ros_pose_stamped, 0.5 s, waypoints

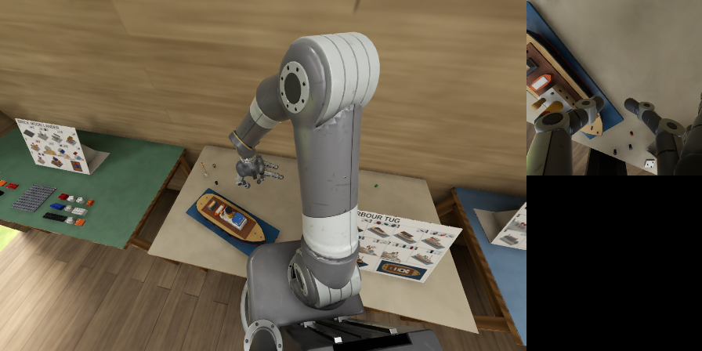R 472 140 214, 1 -6 -100, 25 -97 6, 31, tips 0 -28 176, 30 125 157, 0 26 178, -30 125 157. Base. Camera 12 148 926, 57 -7 -82, -12 -99 0
pose: {position: {x: 0.4724, y: 0.1402, z: 0.2141}, orientation: {x: 0.992, y: 0.125, z: 0.002, w: 0.032}}
gripper: {position: 0.0311}
thumb: {thumb_x: 0.0000, thumb_y: -0.0281, thumb_z: 0.1763}
index: {index_x: 0.0303, index_y: 0.1249, index_z: 0.1566}
middle: {middle_x: 0.0000, middle_y: 0.0262, middle_z: 0.1782}
ring: {ring_x: -0.0303, ring_y: 0.1245, ring_z: 0.1570}
base: {forward: 0.0000, left: 0.0000, turn_left: 0.000}

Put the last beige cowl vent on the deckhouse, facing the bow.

pose: {position: {x: 0.5262, y: 0.0207, z: 0.1857}, orientation: {x: 0.983, y: -0.178, z: -0.007, w: 0.038}}
gripper: {position: 0.0313}
thumb: {thumb_x: 0.0000, thumb_y: -0.0282, thumb_z: 0.1763}
index: {index_x: 0.0303, index_y: 0.1254, index_z: 0.1566}
middle: {middle_x: 0.0000, middle_y: 0.0264, middle_z: 0.1782}
ring: {ring_x: -0.0303, ring_y: 0.1239, ring_z: 0.1575}
